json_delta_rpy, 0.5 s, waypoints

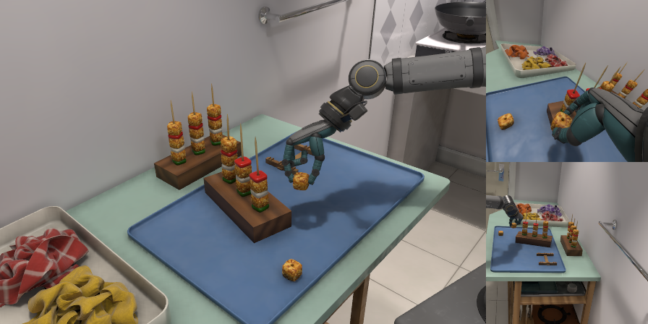R 414 201 123, -34 33 -88, 73 69 -2, 13, tips 13 20 104, 12 56 105, 6 37 53. Base. Camera -141 634 578, 75 -42 -51, -51 -86 -5

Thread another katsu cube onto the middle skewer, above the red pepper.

{"arm": {"position": {"x": 83.8, "y": -4.4, "z": 84.5}, "rotation": {"roll": -0.8, "pitch": 0.5, "yaw": -25.3}, "grip": 0.00, "thumb": {"thumb_x": 1.0, "thumb_y": 10.7, "thumb_z": -2.7}, "index": {"index_x": 1.6, "index_y": -10.9, "index_z": -3.0}, "middle": {"middle_x": 0.0, "middle_y": 0.0, "middle_z": -0.1}}, "base": {"forward": 0.1, "left": -0.2, "turn_left": 0.0}}
